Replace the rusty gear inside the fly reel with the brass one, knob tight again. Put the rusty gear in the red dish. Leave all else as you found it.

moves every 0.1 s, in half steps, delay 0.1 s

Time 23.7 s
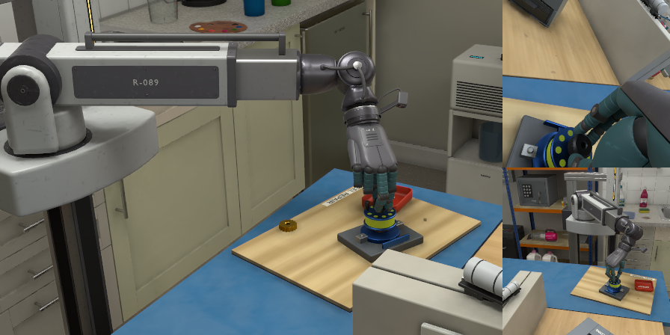C524 R549662570499600501527501404017t515531622i524563623m506563622r492529569l484530560e513610596

R499502496500382500500t502517494r500500496l500501499
R501502496501386498500
R501502496501388498500t501516495m500495498
R501502496502390500500
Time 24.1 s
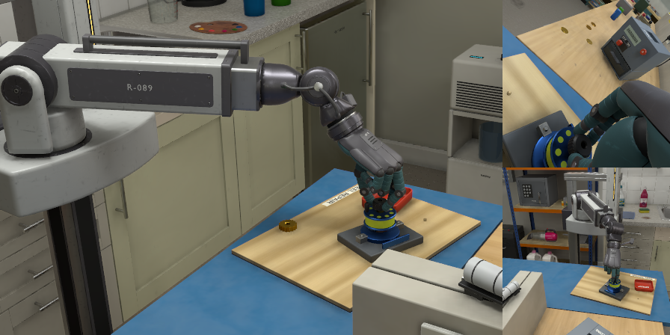C524 R549662570498600500590501456017t515531622i524563623m506563622r492528565l483531557e498610583

R501502496502388500500t501515495i498489497r500501498l501500500
R501504496502386500500m500496498
R501504496502384500500i498490498
R501502498502382501500t502516495
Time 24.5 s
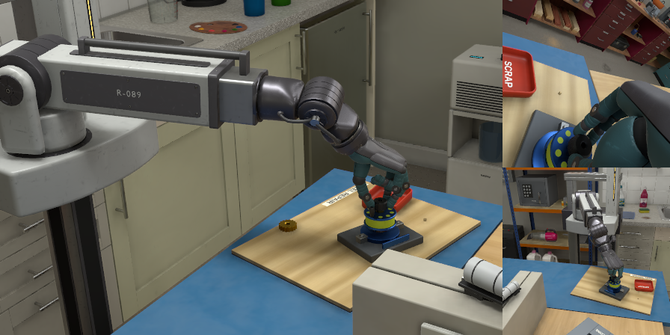C524 R549662570499600499595501532017t515530622i524563623m506563622r492529564l483531557e500610566

R501502498502384501500i498489497
R503502497502384501500
R503502495503382503500t502514496i498491498m500497500
R501502498503382503500t502515495i498490498m500496499
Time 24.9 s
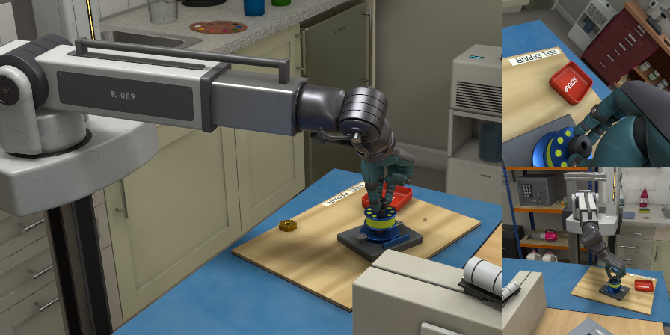C524 R549662570501600498540501592018t515530622i524563623m506563622r492529564l483531556e517610553

R501502498500386502500
R501500498500416502500t501507498i499495499m500498499r500500499
R501498498501462504500t500499500i500501500m500500499r500500501
R501490496m500501500r499500500
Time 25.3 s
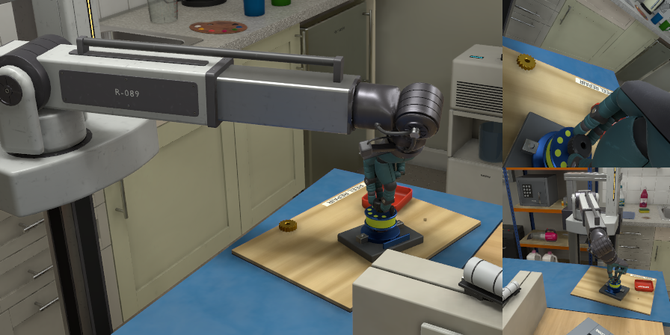C524 R549662570501600499467501594018t515530622i524563623m506563622r492529564l483531556e537610554

R499476496i500501500m500501500r500500499
R500476498500532500500t500499500i500501500m500501500r500500499
R500488498500578500500t500498500i500502500m500502500
R499498496500608498500t500495500i500506500m500507500r499501506l500500506
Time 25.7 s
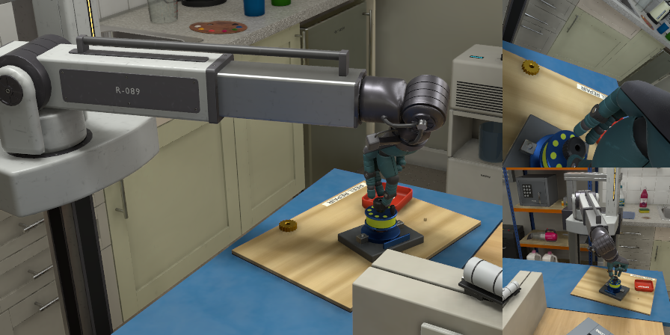C524 R549659570500600499470501595021t515529622i524565623m506564622r492529565l483531557e537607553

R499500496501616498500t500495500i500506500l499500505
R500500498501618498500i499504500m500504501l499501509
R498500499501618498500i499502499r500501503l500500505
R498500499500618498500r500501503l500501503
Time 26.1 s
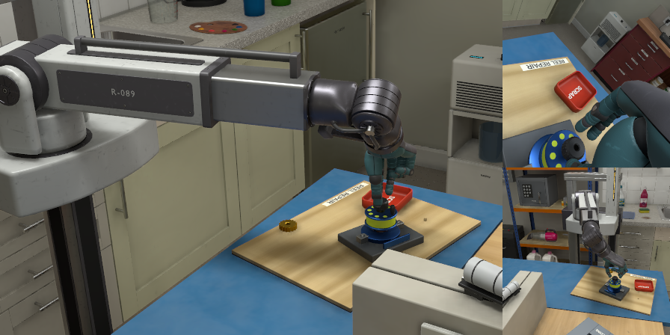C524 R549658570499600499547501588032t515524622i524571624m506571622r492530571l482531562e516607553

R498498499500618498500r500501503l500501502
R499498496499620496500m500501500r500501503l500501502
R500498498497616497500r500501503l500501503
R500498498497614497500r500500503l500501505
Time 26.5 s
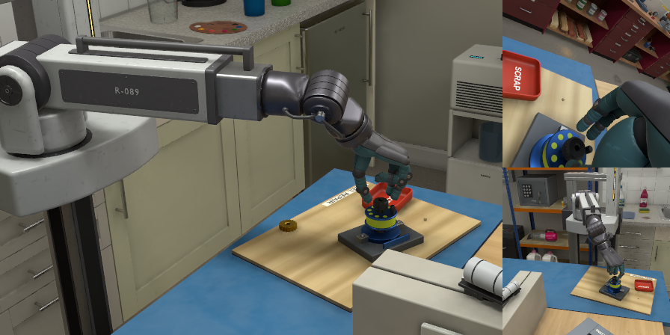C524 R549658570498600500597502524033t515523622i523571623m506571623r492531575l482532566e499607567

R501498498499614496500
R501498498499614496500
R501498498498614499500l500500501
R501498498498618499500
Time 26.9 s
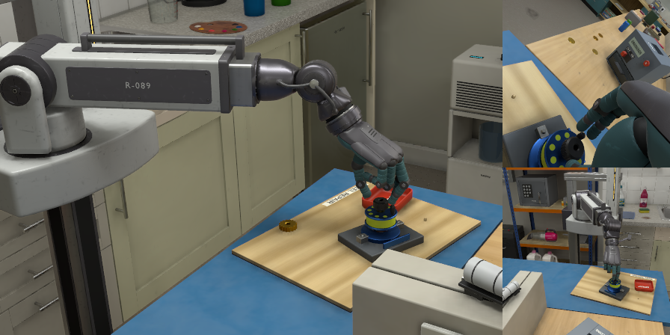C524 R548658570499600501585501447033t515523622i523571623m506572623r492531578l482533570e498607585

R501500498498620500500
R501500498498618500500
R501498498498616500500
R501498498498618500500
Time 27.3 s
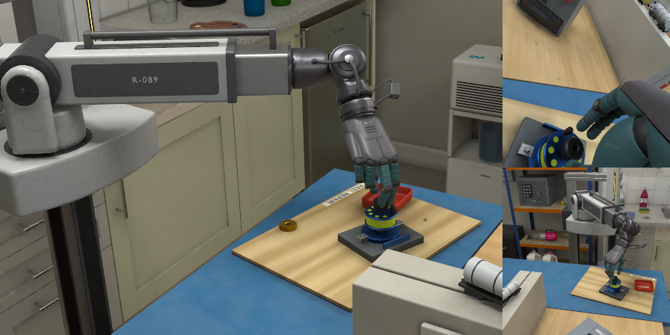C524 R549658570500600501517501402034t515523622i523571623m506572623r492531578l482532570e514607597

R501500498500618502500i500501500m500499500
R501508498500598502500t500504500i500498500m500495500
R501518498500568502500t500505500i500494500m500494500
R499520496500536502500i500491500m500494500
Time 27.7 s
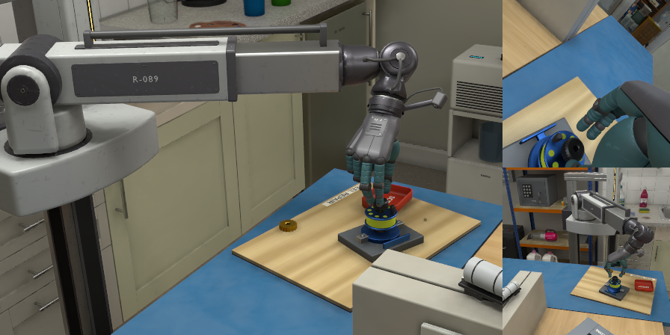C524 R549659570501600500442501418032t515524622i523572623m506571623r492531578l482532570e536607596

R500516498500516502500t500504500i500496500m500495500
R500510498t500504500i500497500
R501504498t500502499i500499500m500499499
Rt500507497i500497499m500496498r500500497l501499498
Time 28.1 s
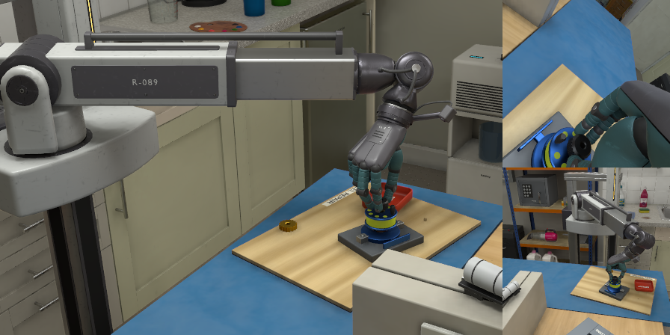C524 R549662570500600500429500429021t515529622i524565623m506564623r492531578l482532570e540610594

Rt501513496i499494499m500493497r500499496l501499496
Rt501515495i499493498m500492497r500499496l502499496
R500498498500472500500t501515495i499493498m500491497r500499496l502500496
R499500496500428500500t501515495i499493498r500499496l502500496
R499500496500396500500r500499496l501499496
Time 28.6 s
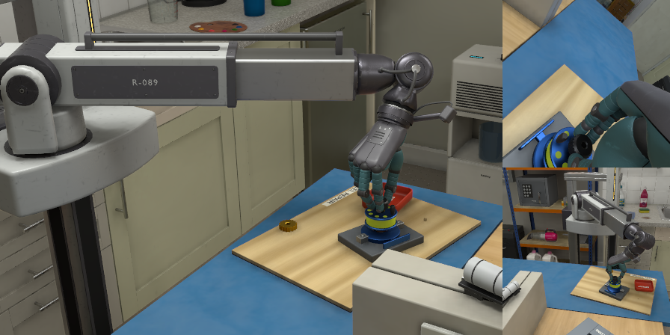C524 R549662570500600500434500425018t515530621i523563622m507564623r492530574l483531566e539610594

R499498496500384500500t502516494i499493498m499490496r500499496l501499496
R499500496500382500500r500499496l500499496
R500500498500384500500t502517494r500499496
R500500498500384500500i499493499m500491497r500499496l500500498
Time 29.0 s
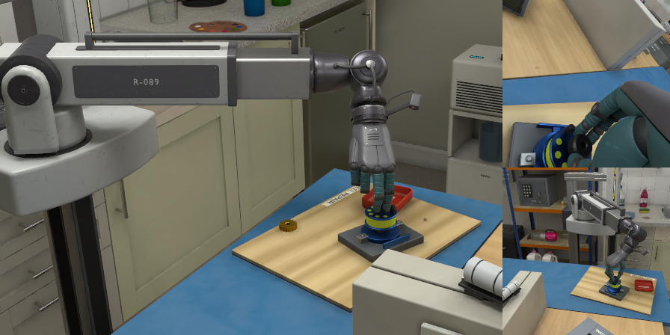C524 R549662570499600501507501400017t516530621i524562622m506563622r492529570l484530560e518610597

R500500498500384498500t500516495r500500496l500501498
R499500496500384498500
R499502496502386500500
R501502496502388500500t500515495m499491496r500500497
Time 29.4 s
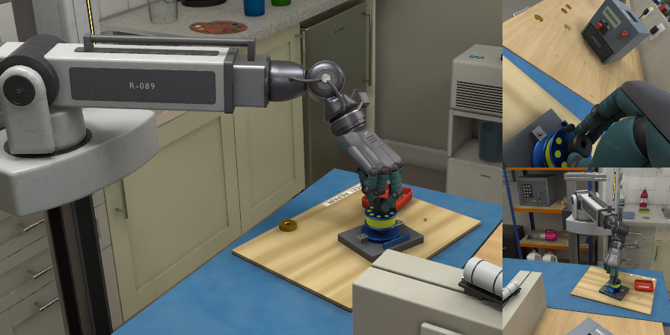C524 R549662570499600500578501437018t516531621i524563623m507563623r492528566l483531557e500610588

R501502496502390500500t500513495i499493498
R501502498502388500500t499512496i499494498m499493497
R501502498502384500500
R501502496504384499500t500515495i499494498m500492497
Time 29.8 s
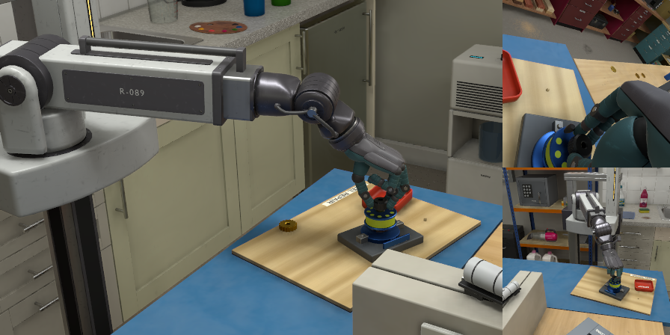C524 R549662570499600498599501512018t516530621i524562623m506563623r492528564l483531557e498610571

R501502496504384501500t500516495i499493499
R501502498503382503500m500491497
R501502498503382503500
R501502496503382503500
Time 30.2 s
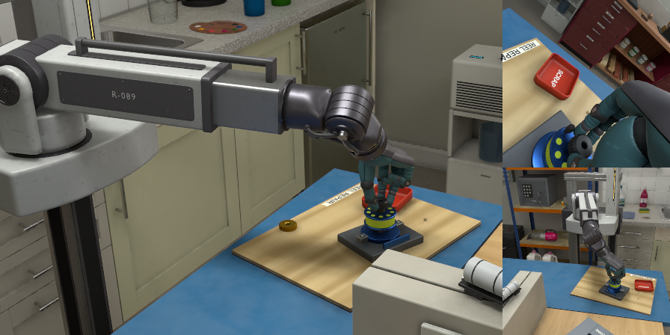C524 R549662570500600498559501581017t516530621i524562623m506563623r492528564l483531557e512610556

R501502496503382503500t500514495i499495498m500493497
R501500496503406503500t500508498i499497500m500496499r500500499
R501498498503450503500t500501500i500499500m500499500r500500499
R501492498500484502500t500499500i500499500m500501500r499500500
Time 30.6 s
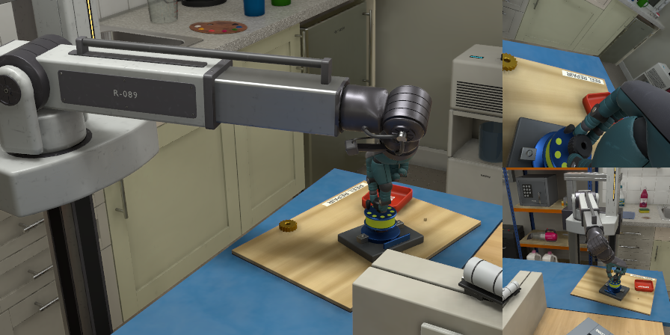C524 R549662570501600499484501599018t516530622i524563623m507563623r492528564l483531557e533610552

R500480498i500501500r499500500
R500474498500520500500t499499499m500501499r500500499
R500484498500560500500r500500499
R499496496500596500500t499495500i500506500m500505500r500500503l500500505
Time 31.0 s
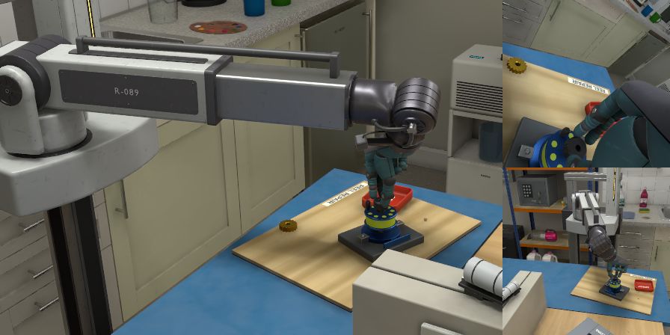C524 R549659570501600499482501598021t516528622i524564623m507564623r492528565l483531557e534607552

R499500496502612500500t500494501i500508500m500507501r499502509
R500500498501618498500t500496501l500501509
R500500498501618498500t500499500m500503500r500501504l500500505
R498498499500618498500r500501503l500501504
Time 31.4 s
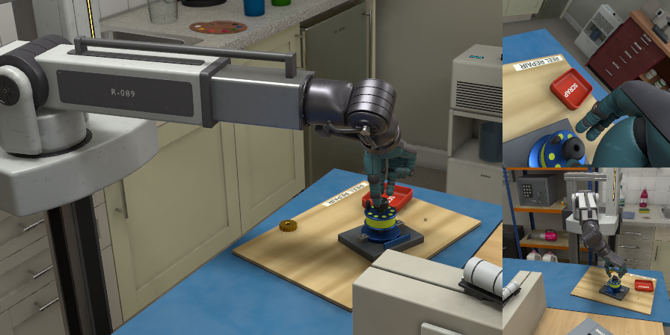C524 R549658570499600499553501585032t515523622i524571623m507570623r492530572l483531562e515607554

R497498497500616498500r500501503l500501502
R498498499499616496500l500501502
R500500498499614496500r500501503l500501502
R500500498498614499500l500500504
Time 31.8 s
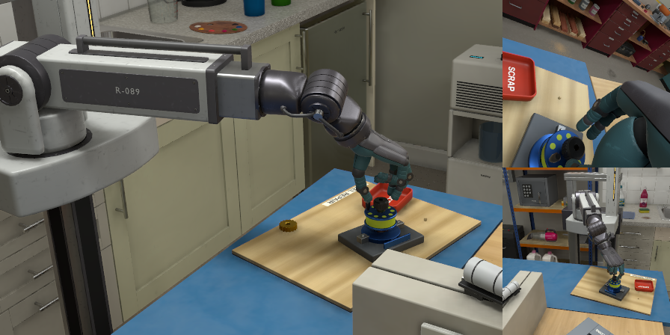C524 R549658570499600500598501518033t515524622i524572623m507571623r492531576l482532566e499607568

R501498498498614499500l500500504
R501498498498616499500
R501498498498618499500
R501498498498618499500
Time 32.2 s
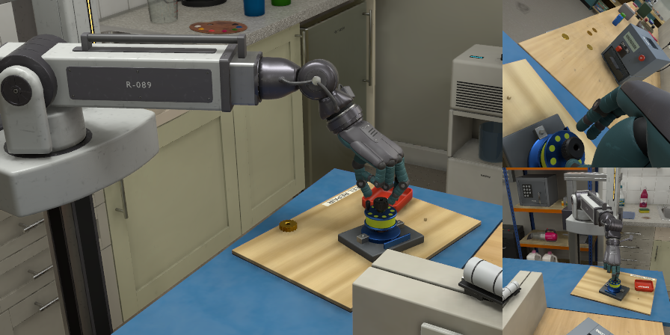C524 R549658570499600501581502441033t515524622i524572623m507571623r492532578l482532570e499607586

R501498498498618499500
R501500498498618500500
R501500498499614502500
R501504498499602502500t500502500i500496500m500497500
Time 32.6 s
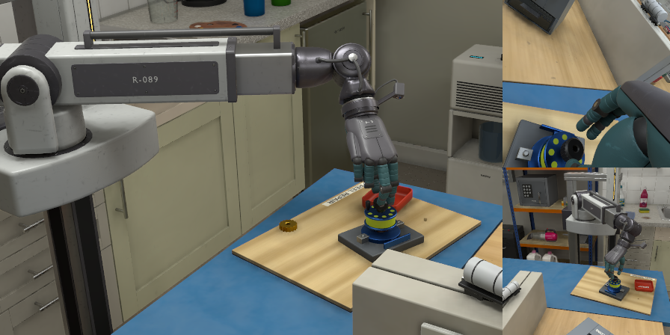C524 R549658570501600501511501401033t515524622i524572623m507571623r492532578l482532570e516607597

R501512498499574502500t500504500i500494500m500495500
R500520498500546502500i500494500m500495500
R500518498t499504501i500494500m500495500
R500512498500506502500m500496500
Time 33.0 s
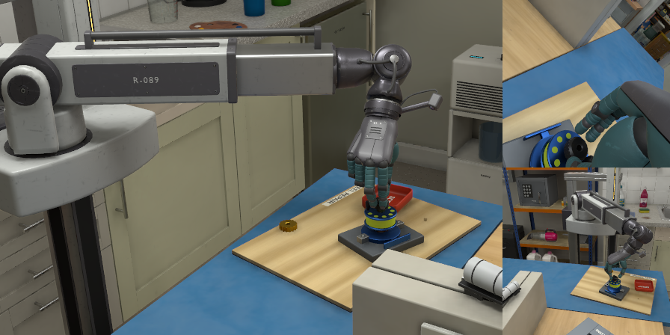C524 R549660570501600500456500410025t516527622i524567623m507567623r492532578l482532570e532609597

Rt500504500i500498500
Rt501505498i499497499m500498499
Rt501512496i499494499m499495498r500499496l501500497
Rt502516494i499492498m499493497l502499496
R501500498500492500500t502516494i499491498m499493497r500499496
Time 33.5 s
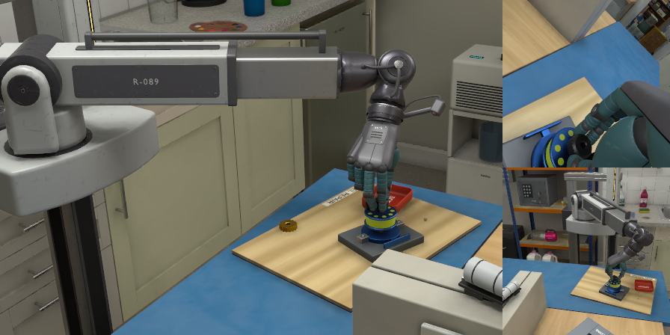C524 R549662570500600500454500411019t515529622i524563623m506563622r492531577l482532569e533610597

R501500498500472500500t502518494i499490498m500491497r500499496l501499496
R499498496500446500500r500499496l501499496
R499498496500416500500t502517494r500499496l501499496
R501500498500398500500t502516495i498492498m500493497r500499496l501500496
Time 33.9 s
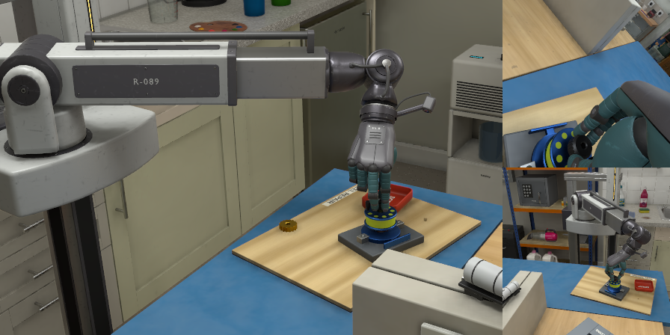C524 R549662570500600500479500402018t515529622i524561623m506562622r492530572l483530563e528610598

R501500498500392500500t501513496i499494499m500495498r500499496l501500497
R500500498502388500500t501510497i499496499m500496499r500499496l501500497
R500500498502390500500t501509497m500497499r500499496l500500498
R500502498500388500500t501508498i499497499r500499496
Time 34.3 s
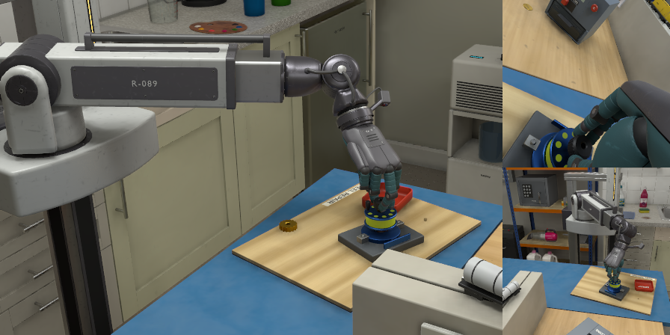C524 R549662570499600500554501416018t515529622i524562623m506563623r492529568l484530559e509610594

R501502498500388498500m500497499r500500497l500501499
R501502498502390500500l500501500
R501502496502390500500
R501502496502390500500r499501498
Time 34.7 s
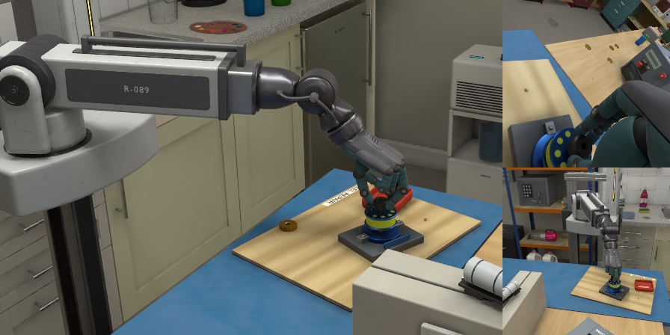C524 R549662570498600499598501479019t515529622i524562623m506563623r492528565l483531557e498610580

R501502498504390499500
R501502498504390501500
R501502498502390501500
R501502498502388501500
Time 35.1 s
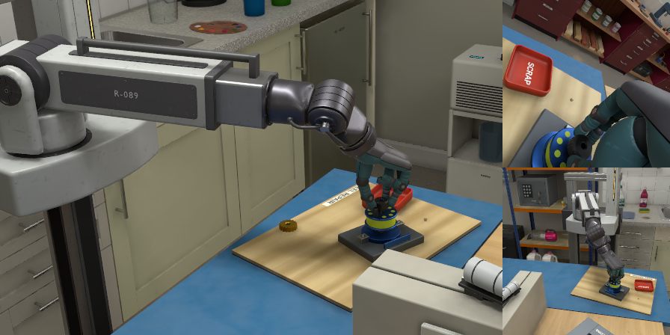C524 R549662570500600498584501554019t515528622i524562623m506563623r492529565l483531557e503610563

R501502498502388501500
R501502498503388503500
R501502498503390503500
R501502498503396503500
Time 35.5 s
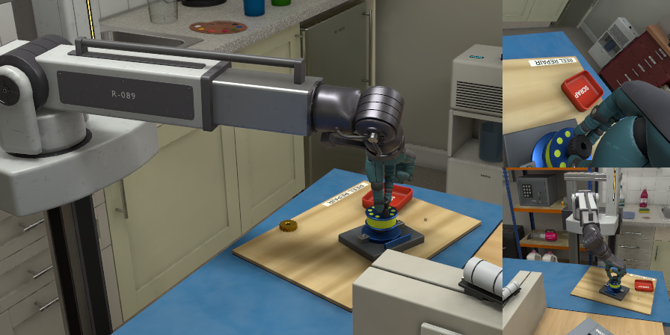C524 R549662570501600498520501598019t515528622i524562623m506562623r492529565l483531557e520610553

R500502498503418503500
R500498498501444504500
R500494498500470502500
R500490498t500508498m500498499
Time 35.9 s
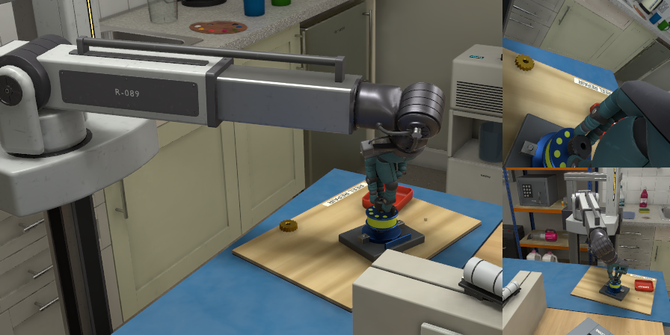C524 R549662570501600499469501595019t515528622i524562623m506563623r492529565l483531557e536610553

Rt500506498i500498499r500500499l501500502
Rm500498499r500500501l501500503
Rt501507498l501500504
Rt501508498i499496499m500497499l501500503
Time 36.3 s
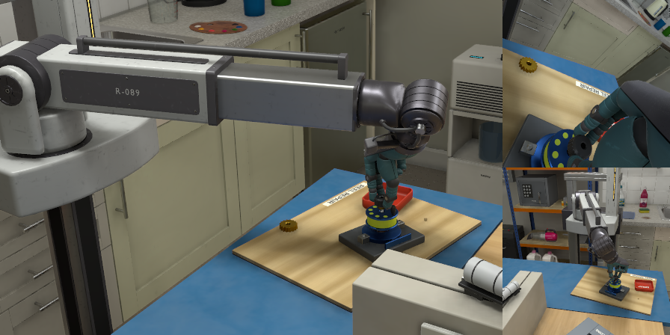C524 R549660570500600500467500594019t515528622i524562623m507563623r492529566l483531559e538609553

Rt501509497r500500498l501500501
Rt501510497i499495499m500495498r500500497l501500499
R500488500t501512497i499493499m499494498
R499474502t501513496r500500497l500500499
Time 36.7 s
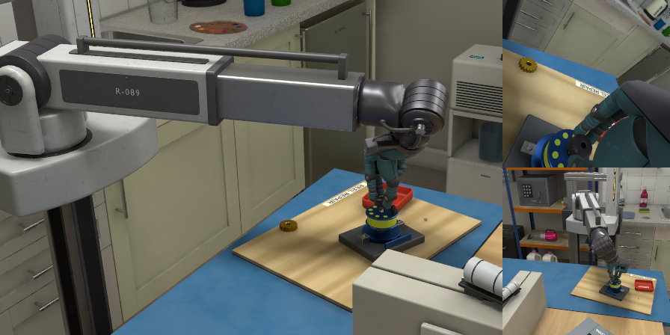C524 R549660570500600500467500595019t515529622i524563623m507563623r492529566l483531559e538609553

R490474517500512500500l500500499
R481484533500528500500t502511497i499495499m500495498r499500497
R474492545500536500500t502510497
R473498550500538500500t502509498i499496499m500496499
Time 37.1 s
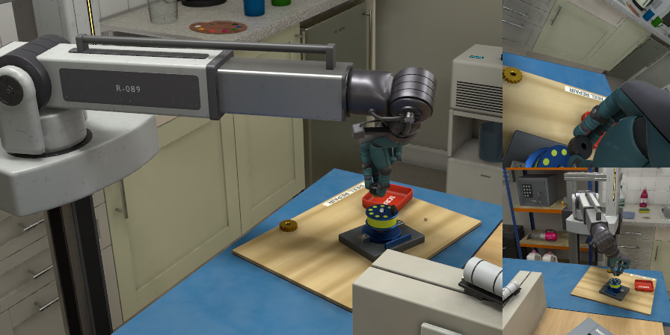C524 R547656576500600499479501598018t514529622i524562623m506563623r492529564l483531557e534605556

R473500552502540500500
R473500552502540500500r500500499
R474508547501536498500t501508498i500497499m500497499l501500501
R478522538500530498500t501507498r500501500l501500502
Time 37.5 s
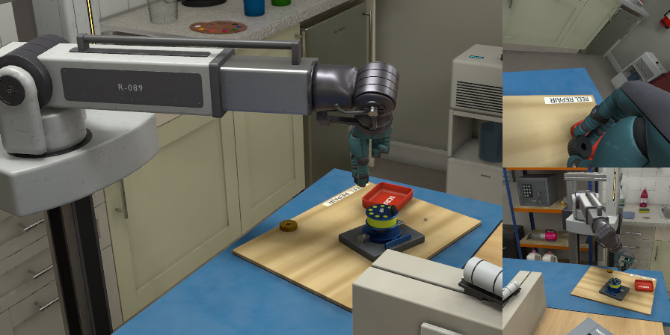C524 R541656587500600499507501600019t515529622i524562623m506563623r492529564l482531557e521605565

R487554524500518500500t501506498i500498499m500498499r500501501l501500504
R494582510r500501503
R500588500502502500500l501500504
R500572498t501508498i499497499m500497499
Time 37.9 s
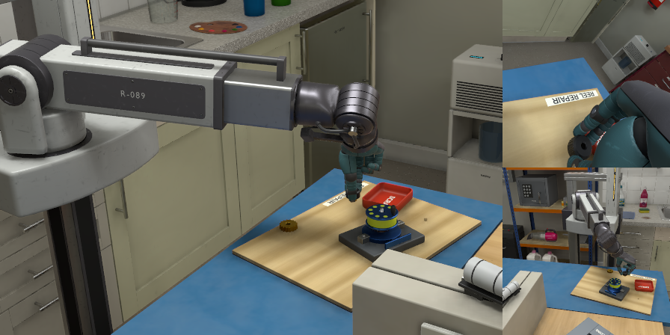C524 R539669591499600499518501598019t515528622i524562623m506563623r492530567l483531560e513614570

R499548496t501511497i499495499m500495498r499500498l501501501
R500528498l500500499
R500512498t500504499i500498499m500498499r500500499
Rt500499500i500501500m500501500r500500501l500500501
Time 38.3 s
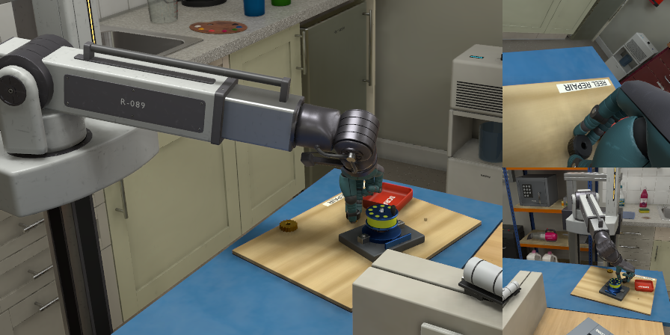C524 R539678591500600500519500598018t515529622i524562623m506563623r492530567l482531560e513623570

Rt500499500
Rt500499500i500502500m500501500
Rt500499500m500501500
Rt500497500i500503500m500503500
Rt500494500i500507500m500507500r500500502l500500502
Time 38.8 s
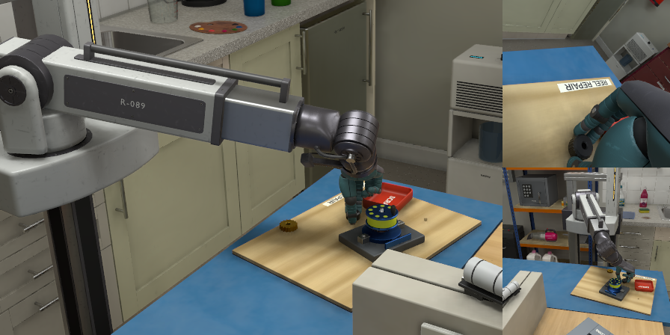C524 R539678591500600500519500598022t515527622i524564623m506565623r492530569l482531561e513624570

R501496498t500498500i500504500m500503500r500501503l500500504
R501492498t500497500i500505500m500505500r500500505l500501506
R500486498t501495500i500507499m500506500r499500505l500501506
R500480498t501491500i500510499m500509500r499500505l500501506
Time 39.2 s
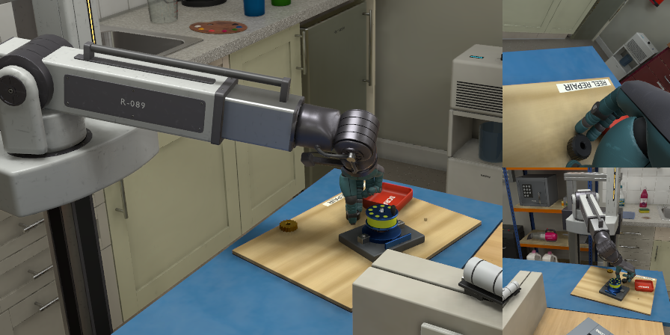C524 R539678591500600500519500598031t514523622i524569623m506570623r492530572l482531564e513623570

R499464496t500489500i500511500m500511500
R501436496t500492500r500501502
R502424491499500496500t500496500l501501501
R507430480498500490500
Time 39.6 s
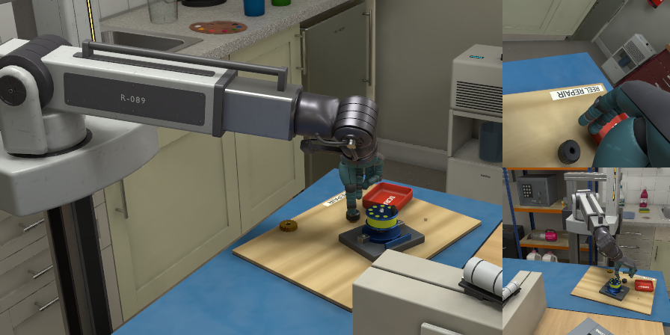C524 R539670591500600500519500598054t515513622i524582623m506582623r491531577l482531570e513616570

R511450469498500482500t500497500i499504500m500504500
R513472462495498472500t500494500i499507499m500507500
R514488457493500465500t500494500
R515498453493500461500
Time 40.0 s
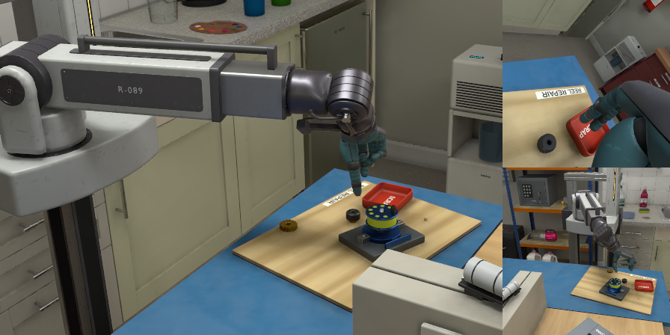C524 R541659586513599497518500598062t515509622i524586623m506586623r491531578l482532570e509607566

R516502449493500461500
R518502446493500461500
R517502451493500465500
R515500461495500470500
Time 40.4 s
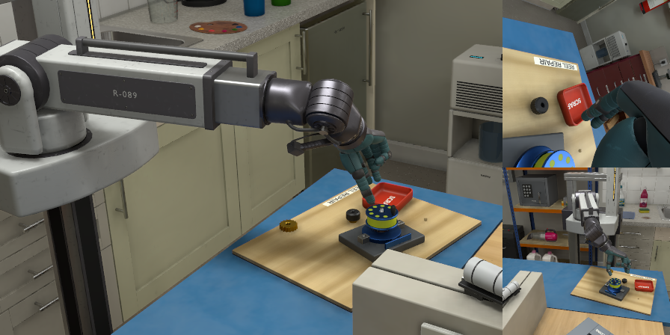C524 R546658576539592492519500598069t515505622i523589623m506590623r491531578l482532570e501609561

R510500473495500481500
R503502487498500490500
hold
R500500498
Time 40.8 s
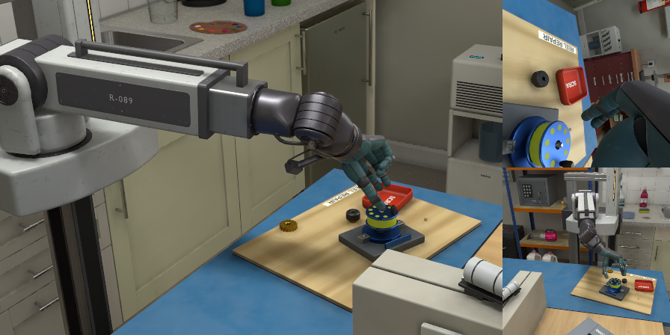C524 R549658570553584490519500598069t515505622i523589623m506590623r491531578l482532570e497612557

hold
R500504498
R499516496
R501526496
